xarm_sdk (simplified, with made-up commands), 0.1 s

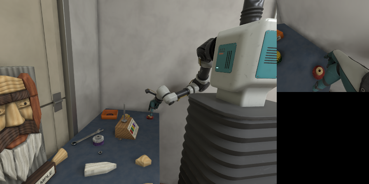R 232 -468 893, 25 -3 -97, -12 -99 0, 70, tips 15 -12 123, 15 103 125, 6 44 74, -10 40 66, -22 39 60. Base. Camera 494 480 1275, -17 -96 -23, -99 16 4
arm.set_servo_cartesian([231.6, -468.1, 893.5, 179.8, -14.4, -6.9])
arm.set_gripper_position(621)
arm.move_thumb(15.2, -11.5, 123.2)
arm.move_index(15.4, 103.3, 124.6)
arm.move_middle(5.8, 43.9, 74.3)
arm.move_ring(-9.8, 40.0, 66.3)
arm.move_little(-21.6, 39.4, 59.5)
base.move(0.0, 0.0, 0.0)

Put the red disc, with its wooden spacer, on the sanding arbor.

arm.set_servo_cartesian([231.8, -467.7, 887.6, 179.8, -14.5, -6.9])
arm.set_gripper_position(444)
arm.move_thumb(15.2, 3.3, 124.4)
arm.move_index(15.4, 90.1, 125.4)
arm.move_middle(5.8, 43.6, 74.7)
arm.move_ring(-9.8, 40.1, 66.0)
arm.move_little(-21.4, 39.4, 59.5)
base.move(0.0, 0.1, 0.0)
